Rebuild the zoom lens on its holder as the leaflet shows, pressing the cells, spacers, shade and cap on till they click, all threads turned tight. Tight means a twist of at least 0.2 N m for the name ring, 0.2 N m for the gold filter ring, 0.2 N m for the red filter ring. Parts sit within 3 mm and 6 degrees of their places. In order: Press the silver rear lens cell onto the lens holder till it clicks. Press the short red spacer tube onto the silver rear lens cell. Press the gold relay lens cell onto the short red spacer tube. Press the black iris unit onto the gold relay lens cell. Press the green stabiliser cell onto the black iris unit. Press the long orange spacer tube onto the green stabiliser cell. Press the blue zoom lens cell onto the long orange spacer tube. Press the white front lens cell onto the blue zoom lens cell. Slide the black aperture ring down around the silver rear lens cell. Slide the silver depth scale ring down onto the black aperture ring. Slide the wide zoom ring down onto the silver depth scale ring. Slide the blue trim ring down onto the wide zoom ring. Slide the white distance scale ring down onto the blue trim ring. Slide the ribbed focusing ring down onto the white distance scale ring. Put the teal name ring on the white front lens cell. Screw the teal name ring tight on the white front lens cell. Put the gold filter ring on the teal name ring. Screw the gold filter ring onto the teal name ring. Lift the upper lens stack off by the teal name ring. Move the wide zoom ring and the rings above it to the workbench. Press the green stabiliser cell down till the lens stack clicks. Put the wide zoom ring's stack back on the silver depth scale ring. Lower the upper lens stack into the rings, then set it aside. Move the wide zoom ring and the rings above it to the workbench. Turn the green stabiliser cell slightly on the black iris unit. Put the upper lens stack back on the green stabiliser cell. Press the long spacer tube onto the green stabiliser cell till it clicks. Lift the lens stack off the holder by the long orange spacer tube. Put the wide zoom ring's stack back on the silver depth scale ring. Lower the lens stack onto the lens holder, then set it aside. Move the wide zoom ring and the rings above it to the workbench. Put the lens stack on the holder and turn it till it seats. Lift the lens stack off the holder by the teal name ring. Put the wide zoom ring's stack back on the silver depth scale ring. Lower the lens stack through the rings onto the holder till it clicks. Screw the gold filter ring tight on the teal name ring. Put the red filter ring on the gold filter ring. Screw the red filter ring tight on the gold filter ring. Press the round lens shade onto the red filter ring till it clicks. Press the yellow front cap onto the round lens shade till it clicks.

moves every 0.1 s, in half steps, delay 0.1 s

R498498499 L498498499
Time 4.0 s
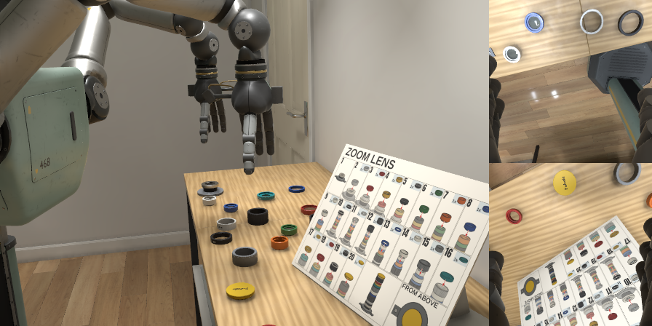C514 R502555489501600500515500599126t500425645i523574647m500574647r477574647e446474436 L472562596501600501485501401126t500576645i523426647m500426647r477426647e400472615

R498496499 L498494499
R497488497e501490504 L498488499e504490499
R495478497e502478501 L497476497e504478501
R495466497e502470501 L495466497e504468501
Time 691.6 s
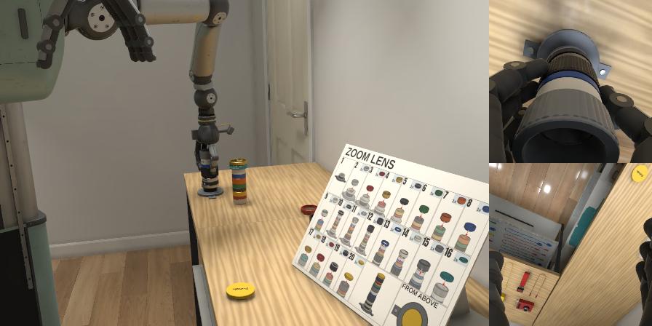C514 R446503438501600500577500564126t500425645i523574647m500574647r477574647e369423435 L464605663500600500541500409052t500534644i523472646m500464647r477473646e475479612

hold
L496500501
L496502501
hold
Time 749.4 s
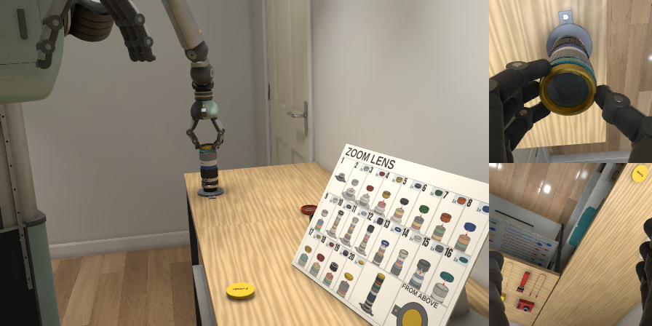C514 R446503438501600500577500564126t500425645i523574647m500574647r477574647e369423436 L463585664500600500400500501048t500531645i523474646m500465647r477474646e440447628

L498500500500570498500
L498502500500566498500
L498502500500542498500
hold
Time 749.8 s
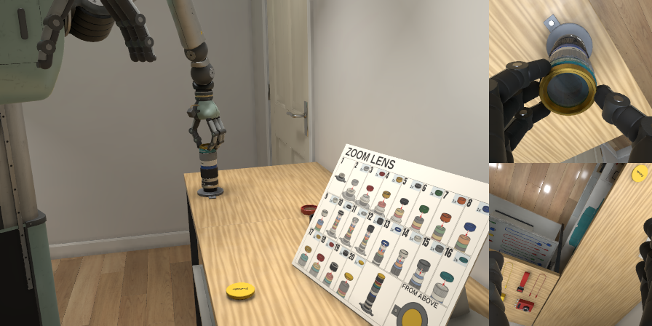C514 R446503438501600500577500564126t500425645i523574647m500574647r477574647e369423436 L463585664500600500417500556048t500531645i523474646m500465647r477474646e445447626

hold
L498500499500528500500
L498500500500556500500
L500502500500566500500
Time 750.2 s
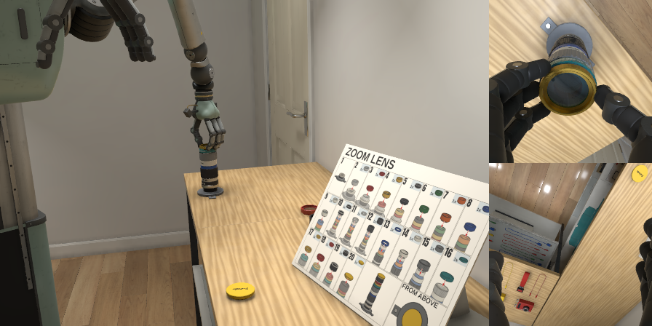C514 R446502438501600500577500564126t500425645i523574647m500574647r477574647e369423436 L463585664500600500426500567048t500531645i523474646m500465647r477474646e447447625

L500502500500566498500
L498500500498566499500e532512486
L498502500498568500500
L498502500500566500500
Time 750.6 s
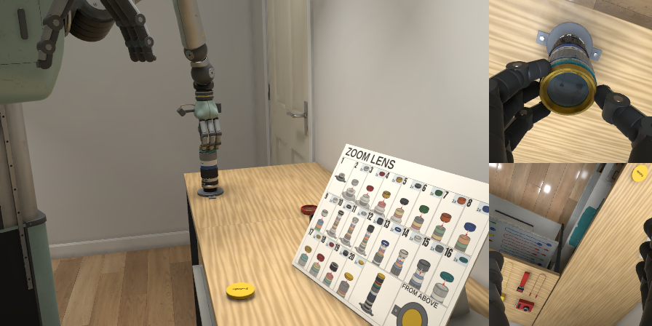C514 R446503438501600500577500564126t500425645i523574647m500574647r477574647e369423436 L464585664500600500461500592048t500531645i523474646m500465647r477474646e453448622

L500502498500560498500
L498500499500540498500
hold
hold
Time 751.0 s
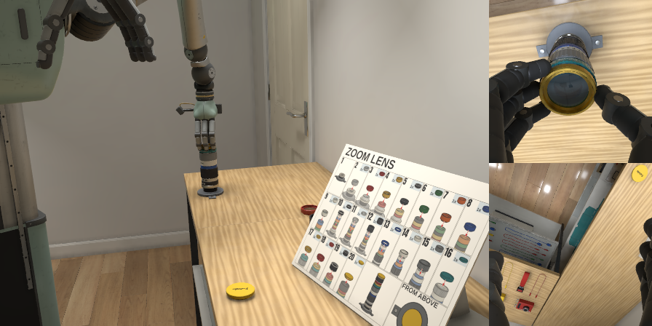C514 R446503438501600500577500564126t500425645i523574647m500574647r477574647e369423436 L464585664500600500506500600048t500531645i523474646m500465647r477474646e458449619

L498502500498528500500
L500502500498556500500
L500502498500566500500
L500502498500566500500
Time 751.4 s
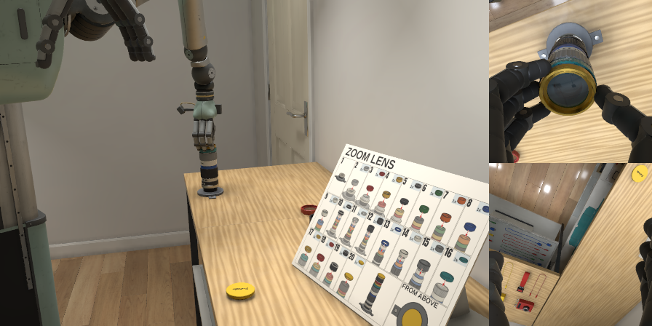C514 R446502438501600500577500564126t500425645i523574647m500574647r477574647e369423436 L464585664500600500529500596048t500531645i523474646m500465647r477474646e460451618

L500502498500566498500
L500502500498568499500
L498502499498568500500
L498502499500562500500
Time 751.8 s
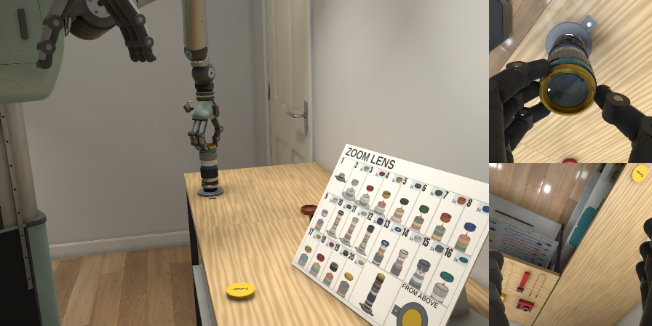C514 R446503438500600500577500564126t500425645i523574647m500574647r477574647e369423436 L464586664501600500567499575048t500530645i523474646m500465647r477474646e464453616

L498502499500538500500
hold
hold
hold
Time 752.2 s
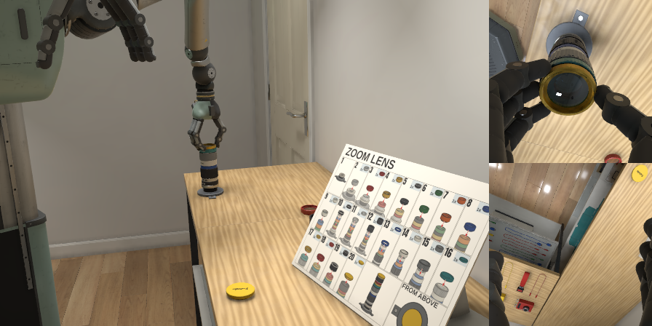C514 R446503438501600500577500564126t500425645i523574647m500574647r477574647e369423436 L464586664500600500589500546048t500530645i523474646m500465647r477474646e467454614

L498502499500530500500
L498502499500562500500
L498502499500574500500
L498502499500572500500
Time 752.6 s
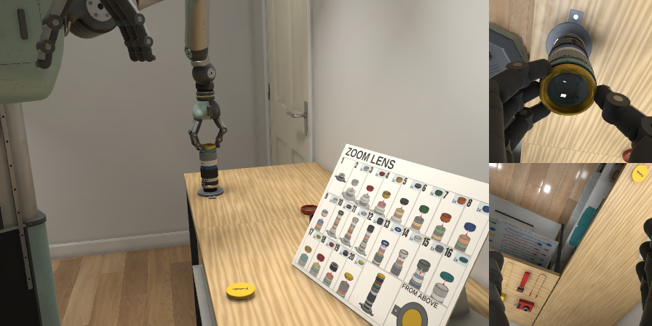C514 R446502438501600500577500564126t500425645i523574647m500574647r477574647e369423436 L464586664500600500595500532048t500531645i523474646m500465647r477474646e468455613

L497502497498572500500
L497502497498574500500
L496502499500574498500
L495502497500566498500
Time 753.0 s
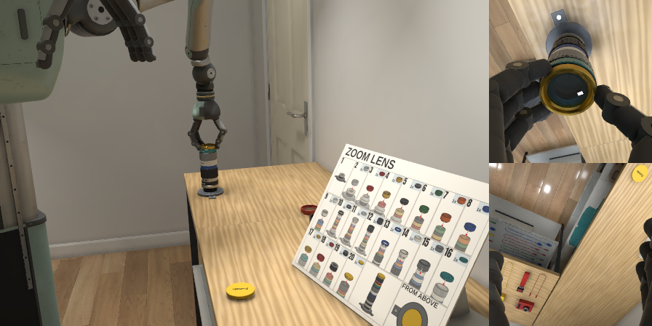C514 R446503438501600500577500564126t500425645i523574647m500574647r477574647e369423436 L464586663500600500596500471047t500530645i523474646m500465647r477474646e471458611

L495502497500542500500
hold
hold
hold
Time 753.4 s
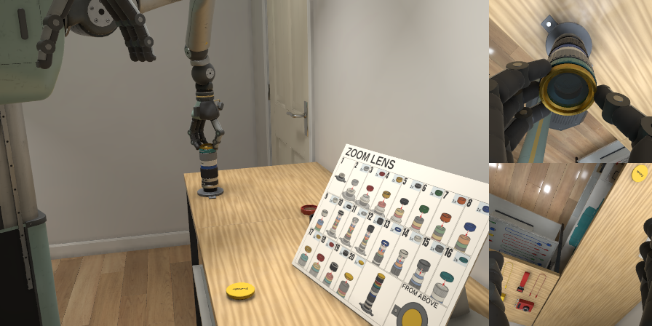C514 R446503438501600500577500564126t500425645i523574647m500574647r477574647e369423436 L464586663501600500582500442048t500530645i523474646m500465647r477474646e473459610

L498502499500532500500
L498502499500562500500
L496502499500572500500
L496502499500574500500
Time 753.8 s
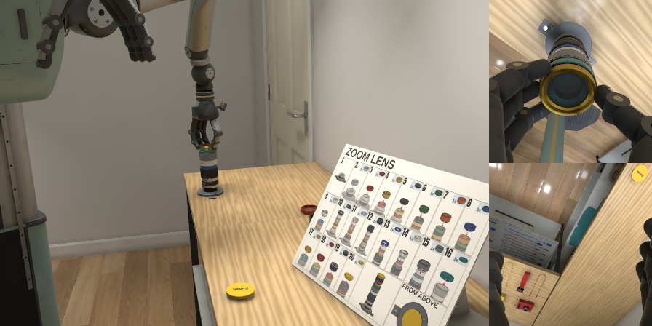C514 R446502438501600500577500564126t500425645i523574647m500574647r477574647e369423436 L464586663501600500567500425048t500530645i523474646m500465647r477474646e474460610

L496502499498572500500
L494502499498572500500e504508499
L496504501500572500500
L494504501500570500500
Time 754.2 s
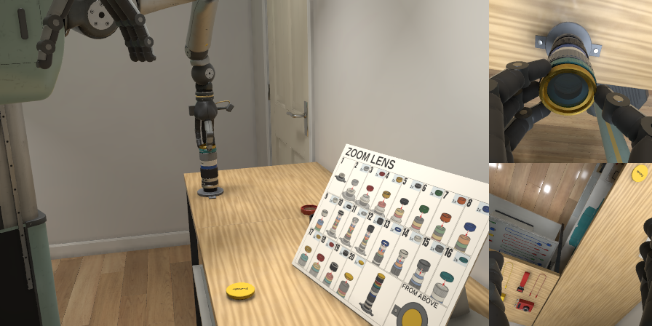C514 R446503438501600500577500564126t500425645i523574647m500574647r477574647e369423436 L464586663500600500525500403048t500530645i523474646m500465647r477474646e475462609

L496502501500544500500
L496502501
hold
hold
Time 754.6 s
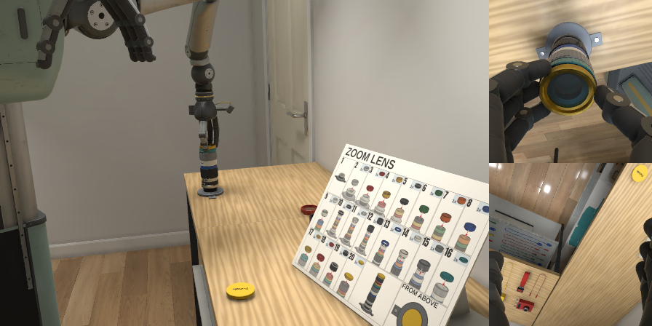C514 R446503438501600500577500564126t500425645i523574647m500574647r477574647e369423435 L463586663500600500485500401048t500530645i523474646m500465647r477474646e476463608

Lt500488497i500505499m500510498r500504499
L498500500t500496499i500502500m500503500r500501500
Lt500501500i500499500m500499500r500499500
hold
Lt500501500i500499500m500499500r500499500
Li500499500m500499500r500499500
Lt500503500i500497500m500497500r500497500
Lt500507500i500490500m500493500r500490500
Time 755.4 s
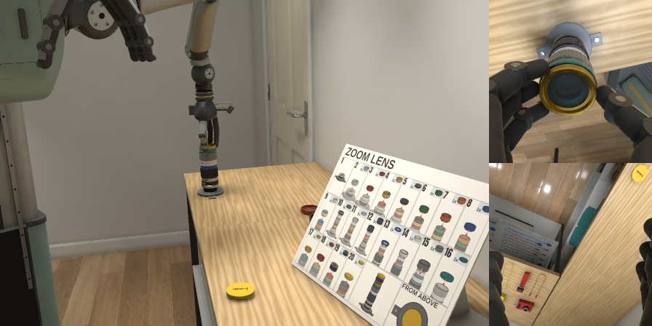C514 R446503438501600500577500564126t500425645i523574647m500574647r477574647e369423435 L463586663500600500485500401052t500533645i523472646m500463647r477472646e476463608

Lt500510500i500488500m500492500r500489500
Lt500507500i500492500m500496499
Lt500503500
L498498499500492500500t500502500i500498500r500497500
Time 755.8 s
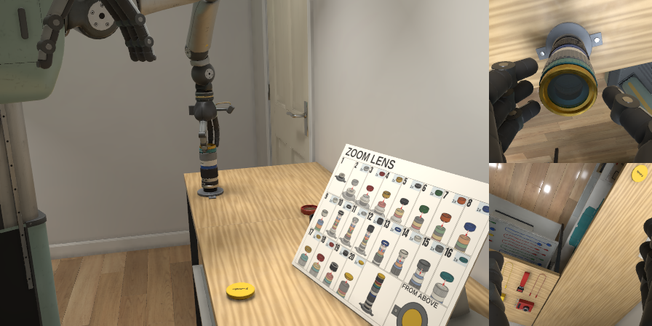C514 R446502438501600500577500564126t500425645i523574647m500574647r477574647e369423435 L463586663500600500485500401066t500541645i523462646m500457647r477462646e476463608

L498498499500454500500t500503500i500497500m500499500r500496500
L500498500500414500500i500497500
L500498502500394500500m500500501
L500498502500392500500m500501500
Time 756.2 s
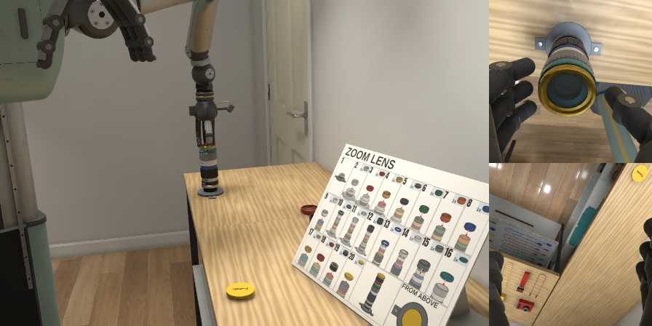C514 R446503438501600500577500564126t500425645i523574647m500574647r477574647e369423435 L464586663500600500529500404069t500543645i523459646m500456646r477459646e475462609

L499496502502390500500m500502500
L499496502502390500500e482480512
L499498502500392500500
L499498502500390500500
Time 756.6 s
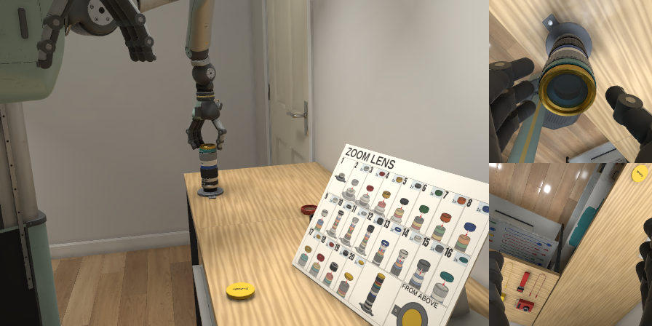C514 R446503438500600500577500564126t500425645i523574647m500574647r477574647e369422435 L464586663500600500591500457068t500543645i523459646m500458646r477458646e472458611

L497498505500390500500
L497498503500392500500
L497498503500392500500
L497498503500392500500
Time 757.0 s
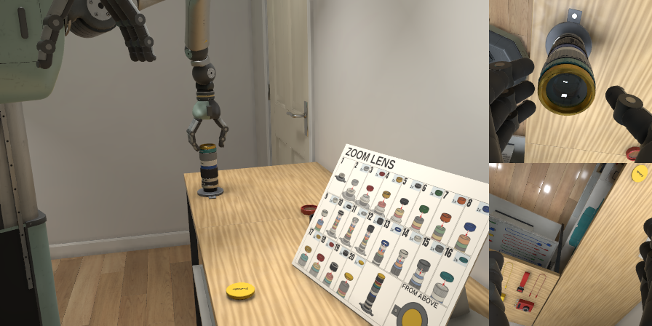C514 R446503438500600500577500564126t500425645i523574647m500574647r477574647e369422435 L465586664501600500592500538068t500543645i523459646m500458646r477458646e468455614

L496498501500390500500
L494498501500390502500
L494498501500392502500
L494498501500390500500
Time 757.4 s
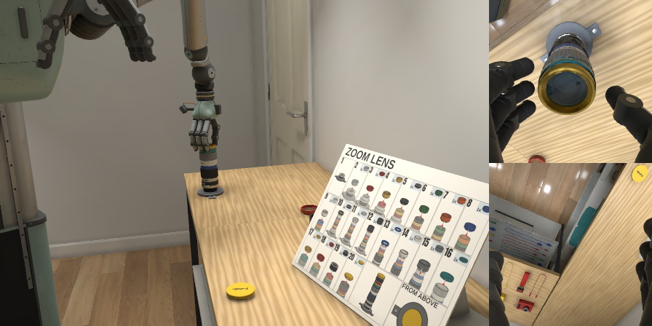C514 R446503438500600500577500564126t500425645i523574647m500574647r477574647e369422435 L464585664500600500544500590068t500543645i523459646m500458646r477458646e462451617

L494498499500390500500
L494498499500392500500
L496498499500392500500
L496498499500390502500
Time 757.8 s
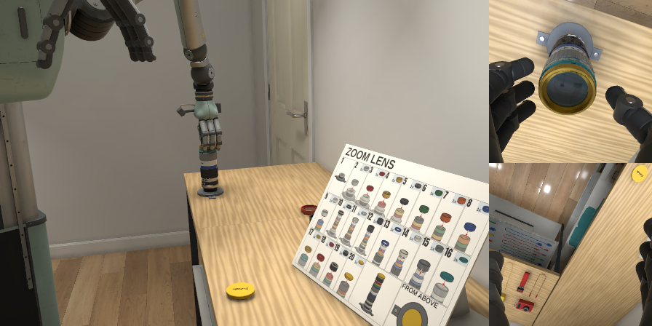C514 R446503438500600500577500564126t500425645i523574647m500574647r477574647e369422435 L464585664501600500453500588068t500543645i523459646m500458646r477458646e454448622

L496500499500390502500
L497500497500390500500
L497498497500390500500
L496498499500400500500t500498500i500502500m500502500r500502500
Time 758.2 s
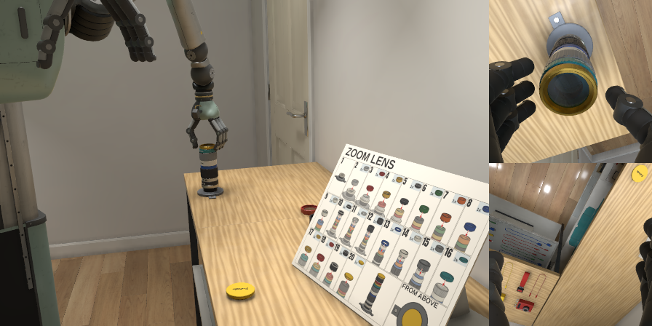C514 R446503438500600500577500564126t500425645i523574647m500574647r477574647e369423435 L464585664500600500406500534068t500543645i523459646m500458646r477458646e444447626

L496498499500440500500t500497500i500501500m500501500
L498498499500480500500t500492499i500504500m500504500r500504500
Lt500499500i500501500m500501500r500501500
L498498500500500500500m500501500
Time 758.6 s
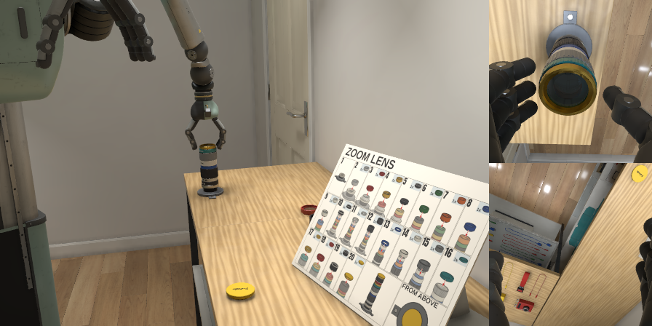C514 R446502438501600500577500564126t500425645i523574647m500574647r477574647e369423435 L463585664500600500401500486062t500539644i523461646m500460646r477461646e438447629

hold
hold
hold
hold
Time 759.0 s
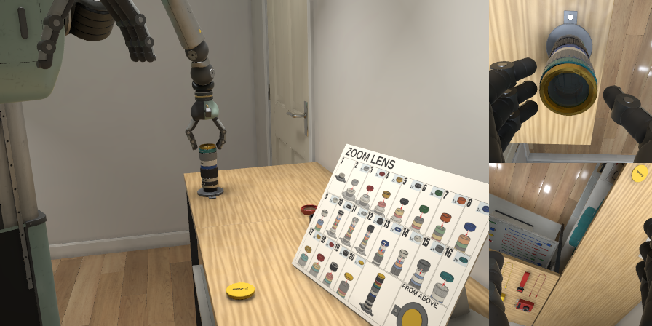C514 R446503438500600500577500564126t500425645i523574647m500574647r477574647e369423435 L463585664500600500401500486063t500541645i523461646m500460646r477461646e438447629

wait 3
Lt500497500i500503500m500503500r500503500
Li500501500m500501500r500501500
Lt500492499i500504500m500504500r500504500
Lt500498500i500502500m500502500r500502500
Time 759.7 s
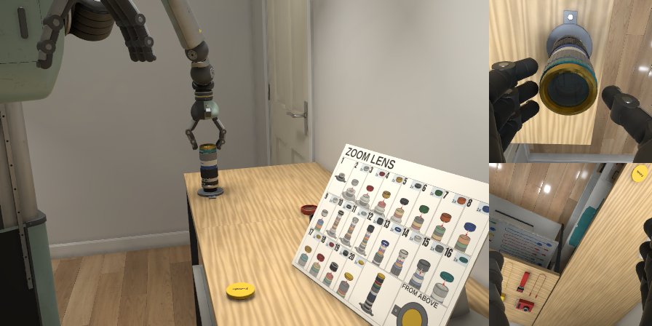C514 R446503438500600500577500564126t500425645i523574647m500574647r477574647e369423435 L463585664500600500401500486060t500539645i523462646m500462646r477462646e438447629

Lt500496500i500503500m500503500r500503500
Lt500501500i500501500m500501500r500501500
Lt500497500i500503500m500503500r500503500
Lt500495500i500506500m500506500r500506500
Li500509500m500510500r500509500
Lt500496500i500505500m500499500r500505500
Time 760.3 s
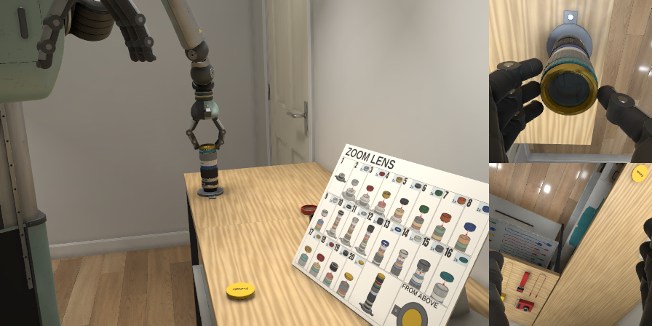C514 R446503438501600500577500564126t500425645i523574647m500574647r477574647e369423435 L463585664500600500401500486052t500535645i523466646m500465647r477466646e438447629

Lt500501500i500505500r500504500
L496498499t500499500i500499500m500502499r500499500
Lt500494499i500502500m500507499r500502500
Lt500488498i500505499m500509499r500505499
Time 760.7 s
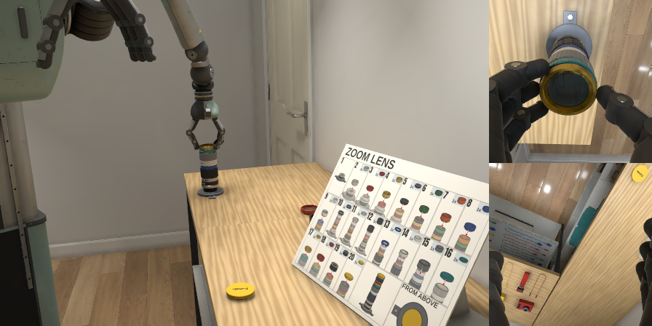C514 R446503438501600500577500564126t500425645i523574647m500574647r477574647e369423435 L463585664500600500401500486052t500534645i523472646m500464647r477471646e438447629

Lt500484496i500507498m500511498r500507498
Lr500506499
Lt500485496i500507498m500513498r500506499
Li500507499
Lr500505499
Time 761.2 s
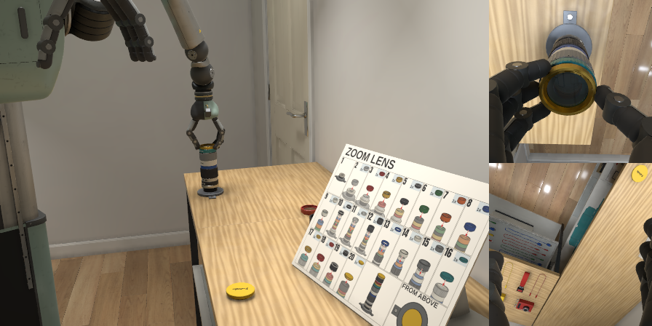C514 R446503438501600500577500564126t500425645i523574647m500574647r477574647e369423435 L463585664500600500401500486049t500531644i523474646m500465647r477475646e438447629

hold
L496500499
hold
hold
L498500500
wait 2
L498500500500530500500
L496500501500558500500
